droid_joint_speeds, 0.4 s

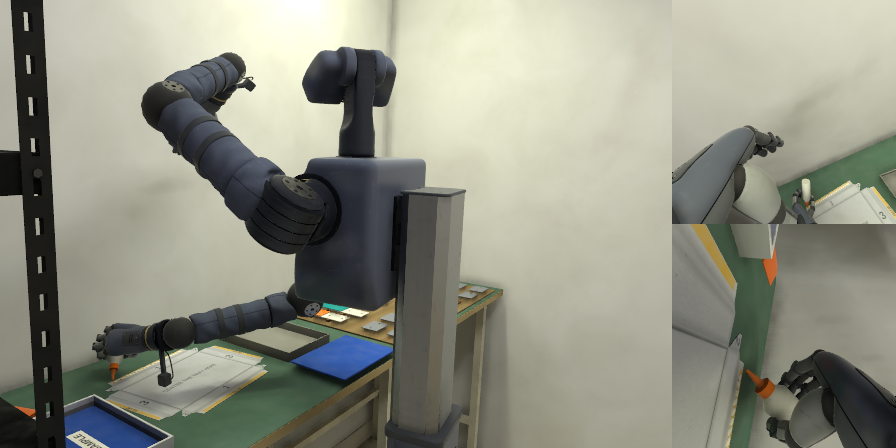R joints 33 -7 -58 58 -49 -42 22, 653 81 52, 76 -40 -52, 57 79 22, 32, tips 15 22 124, 21 68 125, 5 69 125, -12 68 122, -27 66 109. L joints 121 -2 -79 68 80 -98 69, 531 -102 555, 0 0 -100, -100 0 0, 96, tips 15 12 123, 21 -106 124, 4 -106 125, -13 -107 122, -28 -104 102. Torso joints 826. Base. Camera -392 955 583, 45 -88 -15, -89 -46 3

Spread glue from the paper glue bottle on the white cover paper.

[0.21, 0.11, -0.64, 0.17, 0.36, -0.05, 0.15, 0.82, 0.000, 0.000, 0.000, 0.000, 0.000, 0.000, 0.001, 0.003, 0.003, 0.000, 0.000, 0.000, 0.000, 0.000, 0.000, 0.00, 0.01, 0.00, 0.01, 0.00, 0.00, 0.00, 0.00, 0.000, 0.000, 0.000, 0.000, 0.000, 0.000, 0.000, 0.000, 0.000, 0.000, 0.000, 0.000, 0.000, 0.000, 0.000, -0.001, 0.000, 0.000, 0.000]
